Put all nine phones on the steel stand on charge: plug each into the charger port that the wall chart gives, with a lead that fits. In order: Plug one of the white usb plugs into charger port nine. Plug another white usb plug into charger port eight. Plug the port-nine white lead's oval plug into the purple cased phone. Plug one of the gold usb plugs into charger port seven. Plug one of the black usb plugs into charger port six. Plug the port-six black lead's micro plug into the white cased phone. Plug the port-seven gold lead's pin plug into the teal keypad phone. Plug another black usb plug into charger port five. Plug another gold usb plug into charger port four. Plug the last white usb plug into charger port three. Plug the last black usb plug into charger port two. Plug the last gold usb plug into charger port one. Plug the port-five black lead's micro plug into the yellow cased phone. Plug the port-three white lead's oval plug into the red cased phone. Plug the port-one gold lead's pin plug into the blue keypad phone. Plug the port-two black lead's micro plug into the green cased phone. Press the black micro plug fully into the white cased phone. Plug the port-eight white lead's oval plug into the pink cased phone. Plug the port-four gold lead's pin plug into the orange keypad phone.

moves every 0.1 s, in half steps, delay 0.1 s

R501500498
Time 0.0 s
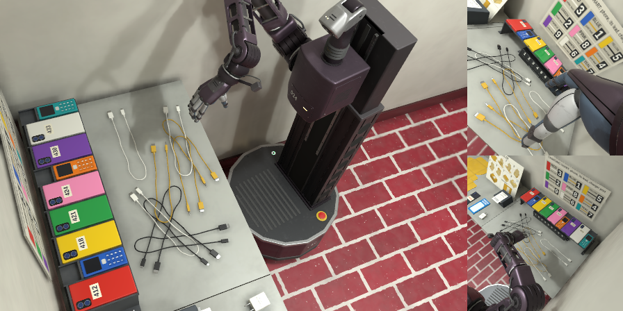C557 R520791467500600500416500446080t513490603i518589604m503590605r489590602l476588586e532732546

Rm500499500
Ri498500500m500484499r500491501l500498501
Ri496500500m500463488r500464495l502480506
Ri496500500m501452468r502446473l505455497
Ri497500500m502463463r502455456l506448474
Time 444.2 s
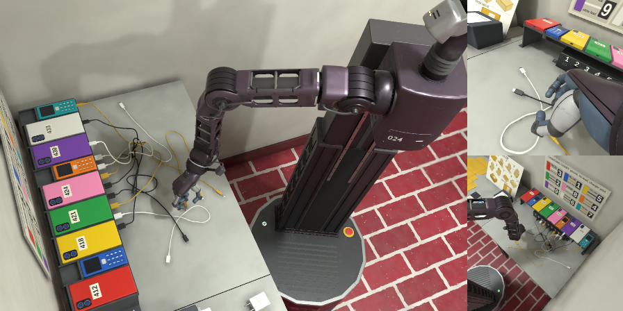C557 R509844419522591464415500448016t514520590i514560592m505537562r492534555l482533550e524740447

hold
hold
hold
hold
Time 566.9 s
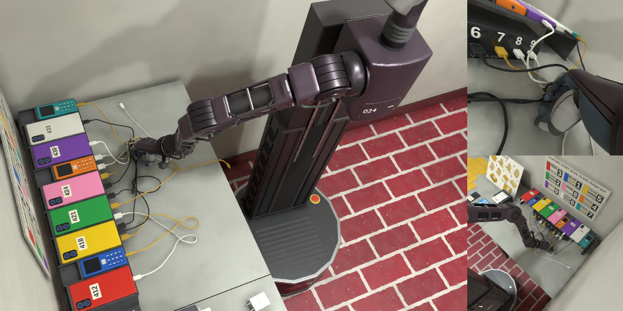C557 R467859463472595486416483552006t514527591i515554591m506537562r492534555l482533550e516761440

R500504504
R502506501i499500501
Ri500499501
R503502499i500498501
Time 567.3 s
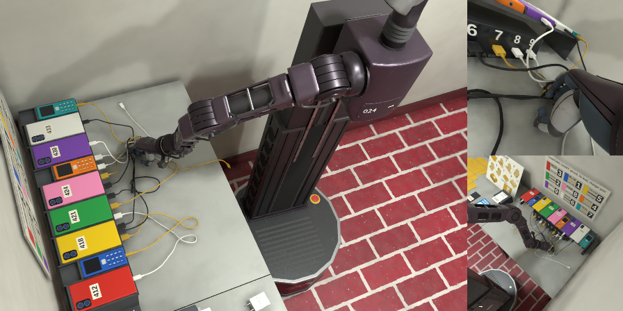C557 R467860464472595486416483552009t514526591i514558590m506537562r492534555l482533550e516762441

Ri500497501
Ri500497501
Ri500497501
hold
Ri500498500
hold
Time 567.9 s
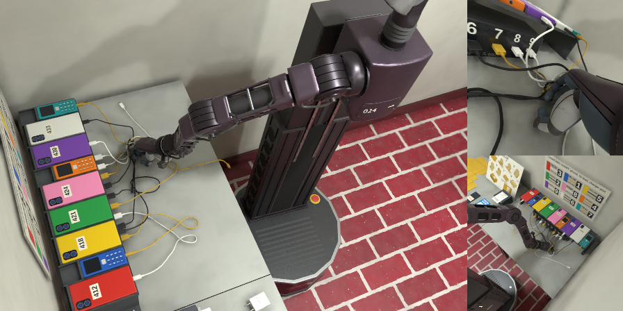C557 R467861464472595486416483552006t514526591i515553592m506537562r492534555l482533550e517763441

hold
R505500498i500499499
R510502499
R513500498
R513498498
R508494498
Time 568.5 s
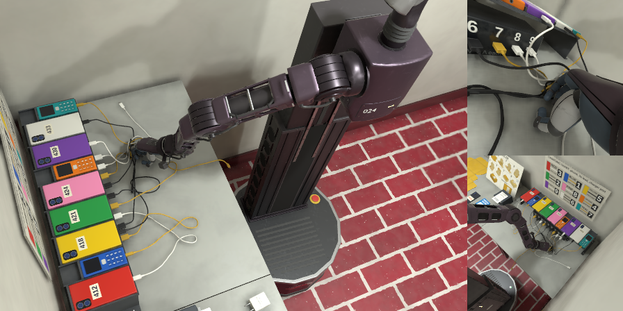C557 R468861464472595486416483552006t514526591i515552591m506537562r492534555l482533550e517763441

R505490498
R501486498
R498486499i500501500
hold
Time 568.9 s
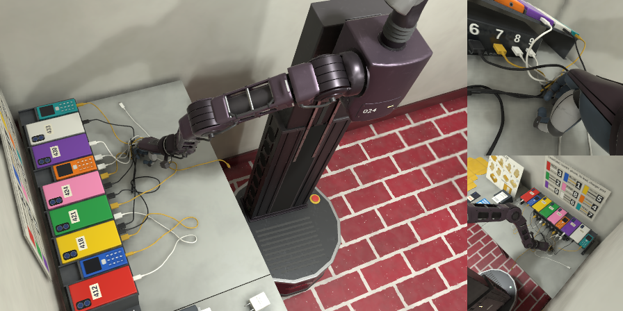C557 R469859464472595486416483552006t514526591i515552591m506537562r492534555l482533550e516761440

hold
hold
R503490499
R501484498
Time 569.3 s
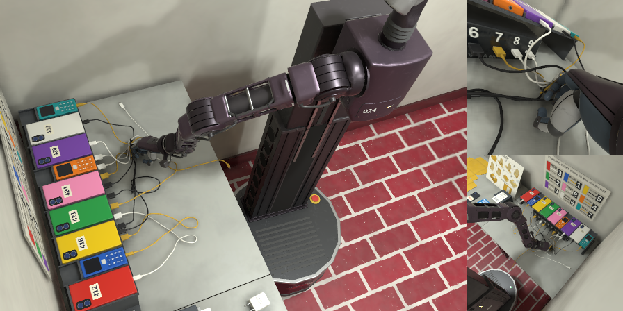C557 R469858464472595486416483552006t514526591i515553591m506537562r492534555l482533550e515760440

R496486500
R491494500
R491500500
R496506500
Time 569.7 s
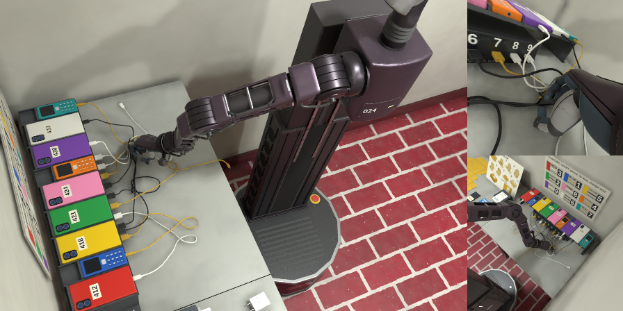C557 R467856464472595486416483552006t514526591i515553591m506537562r492534555l482533550e515758439

R500510500
R501510498
hold
hold
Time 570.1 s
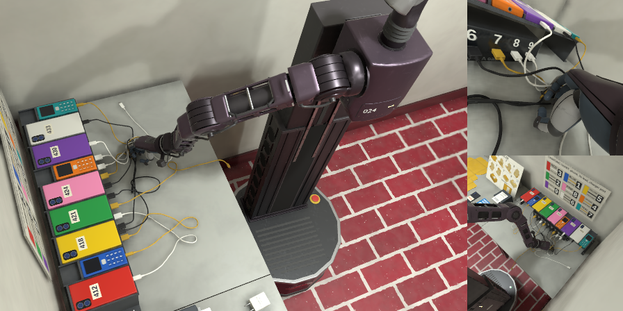C557 R466858464472595486416483552006t514526591i515553591m506537562r492534555l482533550e515760440

hold
R501502503
R499506506i500499501
R499508506
R500508504
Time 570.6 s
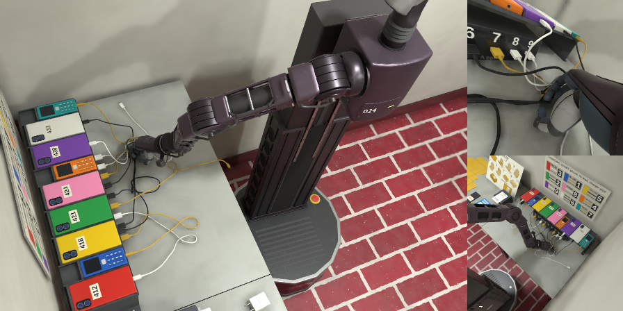C557 R466859465472595486416483552006t514526591i515553592m506537562r492534555l482533550e516761441

R499506502
R500506500
hold
Ri499501500
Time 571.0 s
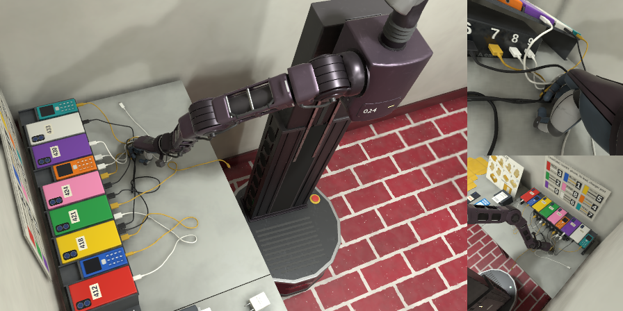C557 R465861465472595486416483552006t514526591i515552592m506537562r492534555l482533550e517763442

hold
hold
R503502499498500495500i499502500
R503502499495500488500
R501502498495500488500
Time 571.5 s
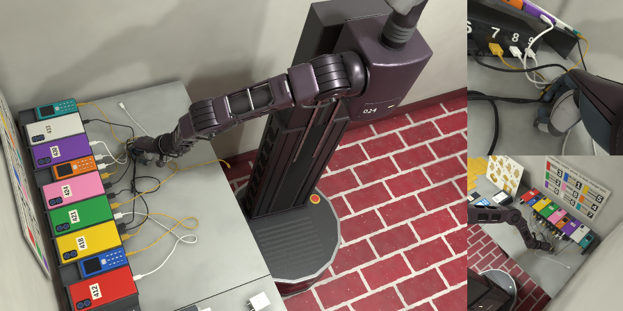C557 R466861465473595486416484552006t514526591i515552592m506537562r492534555l482533550e517763442

R500504500496500491500
hold
hold
R503502499
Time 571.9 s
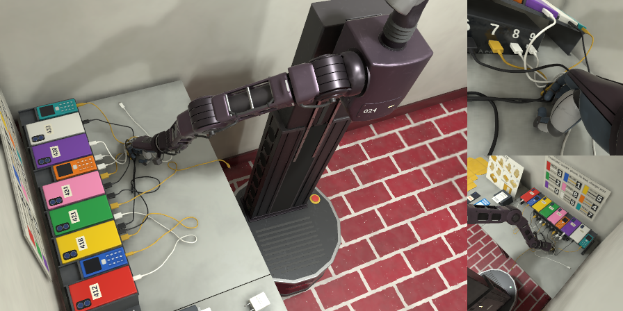C557 R466861465479596483415491552006t515526591i515553591m506537562r492534555l482533550e516762443

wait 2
Rt500505500i500496501
hold
Ri501495500
Ri501495500
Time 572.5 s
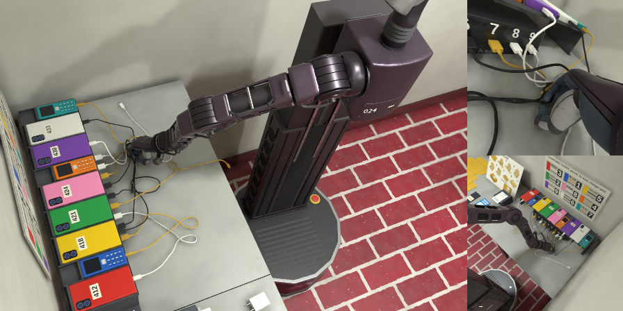C557 R466862465479596483415491552001t515530590i515550592m506537562r492534555l482533550e516762443

Rt500502500i501495500
Ri501495500
Rt500503500i501495499
Rt500503500i501495499
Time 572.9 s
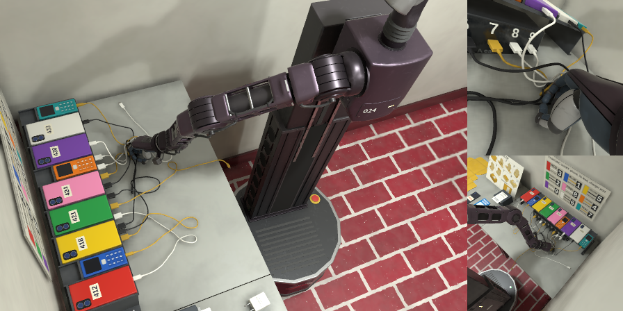C557 R466862465479596483415491552000t515532590i516546592m506537562r492534555l482533550e516762443

R504500497t500504500i500495499
R504496497498500499500i499499500
R504492497t499505499
R504488497t500505499
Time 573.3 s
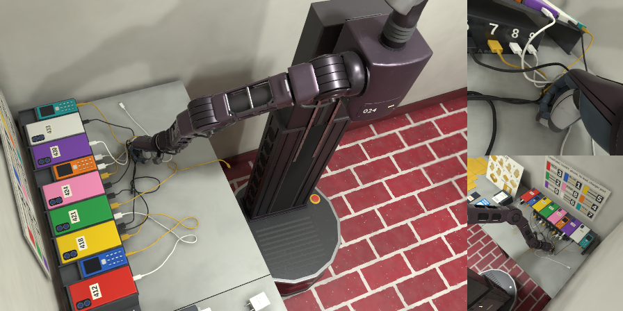C557 R466861465480596483415492552000t515534591i516544593m506537562r492534555l482533550e516762443

R504486497t500505499
Rt500506499
Rt500503498i501496498
Rt501506496i502492495m500500498r500500498l501500498
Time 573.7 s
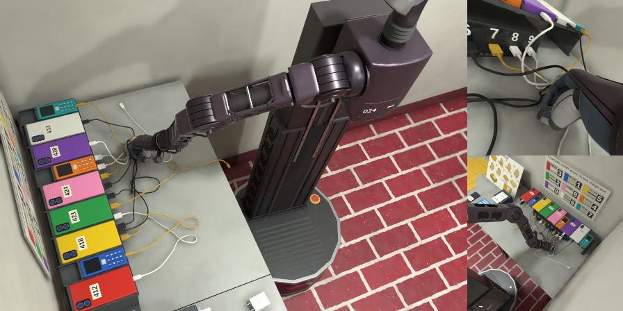C557 R466860465480596482415492552000t514536592i515547594m506537562r492534555l482533550e515760442

Rt501506495m500500497
Ri501492495r500500497
Rm500500497l501500498
R503496499m500500497r500500498
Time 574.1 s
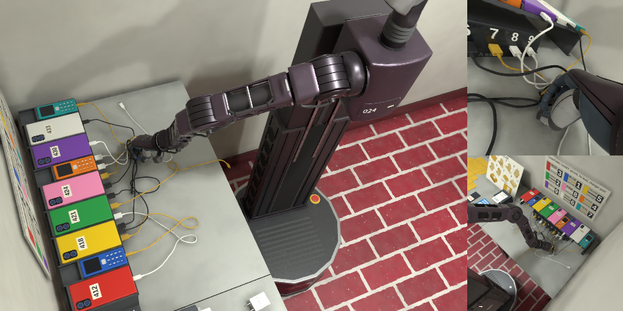C557 R466860465480596483415492552000t515536591i515546593m506537559r492534553l483533548e515760442

R503492499r500500498l500500498
R504484497m500500497r500500498l500500498
R504478497r500500498l500500498
R504474497m500500498r500500498
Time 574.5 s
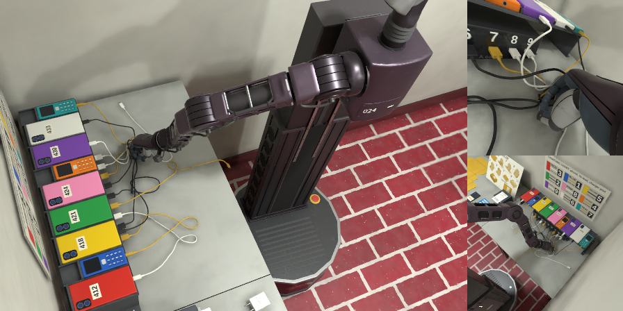C557 R466857465480596482415492552000t515536591i515546593m506537556r492534551l482533546e514758441

R504472497m500500498r500500498l500500498
R505472498m500501498r500501498l500501498
R503472499
R503474499
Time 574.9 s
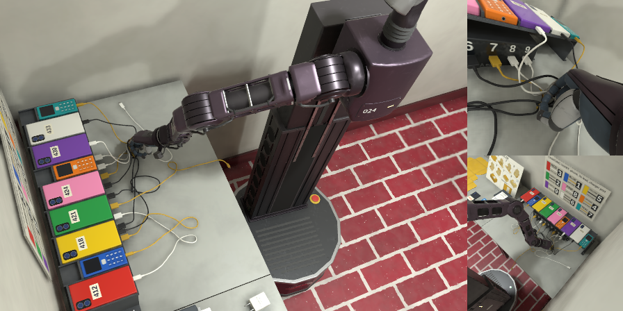C557 R467852465480596483415492552000t515536591i515546593m506537553r492534548l482534544e512753439

R503476499r500501499l500501499
R504482500
hold
R503496499r499501499
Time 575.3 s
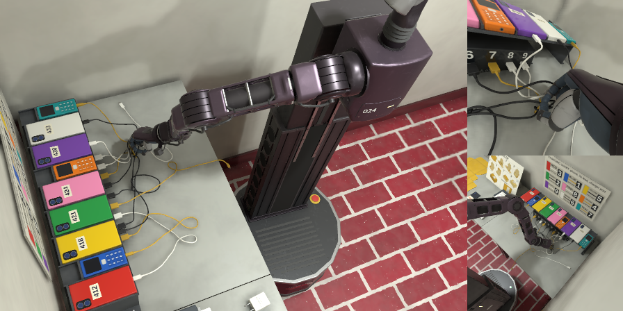C557 R467848465480596483415492552000t515536591i515546593m506538553r492535547l482535543e511749437

hold
hold
Rr500501500
hold
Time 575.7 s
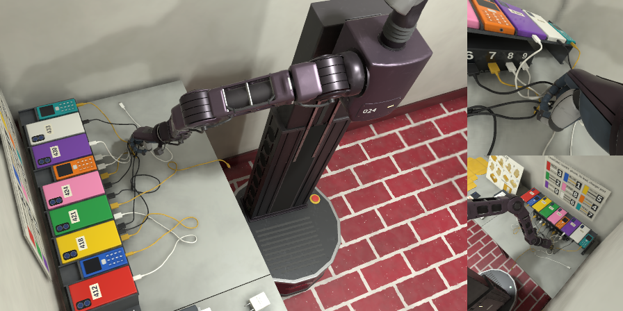C557 R467848465480596483415492552000t515536591i515546593m506538553r491536547l482535542e511749437

hold
hold
hold
R503496499
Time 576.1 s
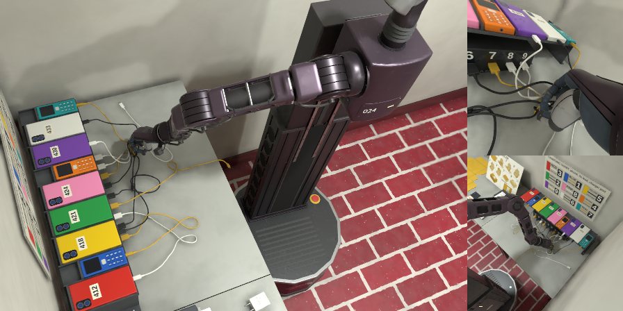C557 R467848465480596483415492552000t515536591i515546593m506538553r492536547l482535542e511749437

R504490497
R504484497
R504478500
R506472501
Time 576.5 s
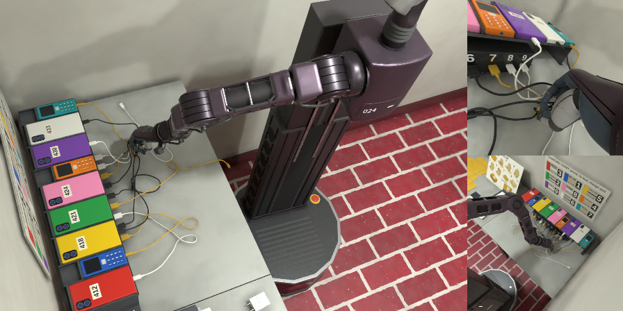C557 R467846465480596482415492552000t515536591i515546593m506538553r492536547l482535542e511747437

R504468500
R504470500
R504470500
R506470501
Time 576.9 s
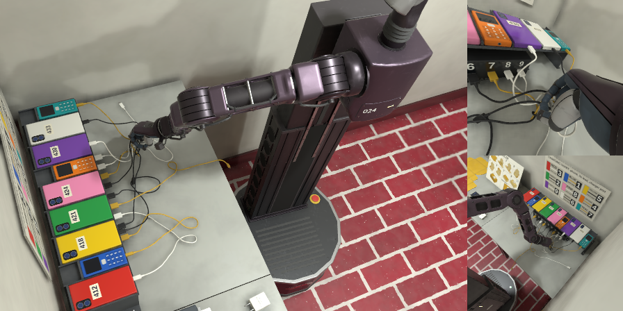C557 R468840465480596482415492552000t515536591i515546593m506538553r492536547l482535542e510743434

R505474498
R505480498
R503488499
hold
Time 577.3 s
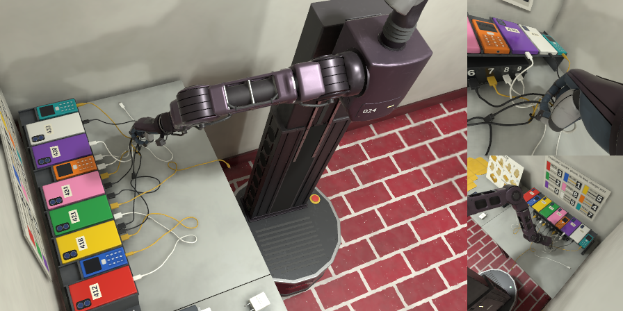C557 R468836465480596483415492552000t515536591i515546593m506538553r492536547l482535542e509739432

hold
hold
hold
hold
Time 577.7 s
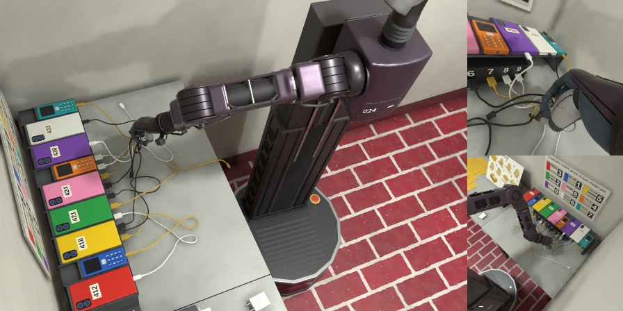C557 R468835465480596483415492552000t515536591i515546593m506538553r492536547l482535542e509738432

hold
hold
hold
hold
